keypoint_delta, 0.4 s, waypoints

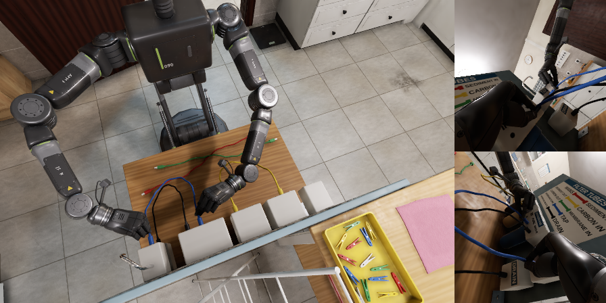R -250 845 55, 32 87 -38, 94 -33 4, 0, tips 14 42 124, 17 51 125, 7 45 63, -10 44 56, -22 42 51. L -77 847 118, -54 43 -72, 51 85 13, 0, tips 15 -39 125, 17 -54 126, 6 -46 62, -10 -44 56, -22 -42 51. Base. Camera 1048, 2 93 38, 100 -2 0

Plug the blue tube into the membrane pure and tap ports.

R505501484499500498499500498t506540476i508461474m500500500r500500500l500500500 L510502484503500498502500498t504469486i506533484m500501501r500501501l500500501 B499500500
